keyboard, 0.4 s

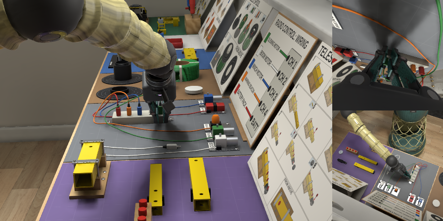R -32 455 1380, -1 78 62, -100 0 -1, 12. Camera 493, -1 31 95, 100 4 0

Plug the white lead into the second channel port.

> z14
